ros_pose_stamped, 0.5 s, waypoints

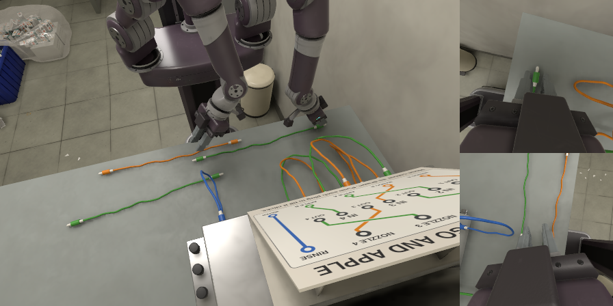R 369 -81 995, 15 -57 -80, -95 -31 5, 25. L 331 372 905, -2 57 -82, 100 4 0, 25. Base. Camera 780 -62 1625, -48 9 -87, 25 97 -4
right_pose: {position: {x: 0.3693, y: -0.0809, z: 0.9951}, orientation: {x: 0.775, y: -0.550, z: 0.239, w: 0.201}}
right_gripper: {position: 0.0253}
left_pose: {position: {x: 0.3309, y: 0.3721, z: 0.9052}, orientation: {x: -0.663, y: -0.686, z: -0.207, w: 0.218}}
left_gripper: {position: 0.0253}
base: {forward: 0.0000, left: 0.0000, turn_left: 0.000}

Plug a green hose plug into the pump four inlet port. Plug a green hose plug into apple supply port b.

right_pose: {position: {x: 0.3486, y: -0.0839, z: 0.9027}, orientation: {x: 0.687, y: -0.663, z: 0.215, w: 0.207}}
left_pose: {position: {x: 0.3321, y: 0.3713, z: 0.9016}, orientation: {x: -0.663, y: -0.686, z: -0.207, w: 0.218}}
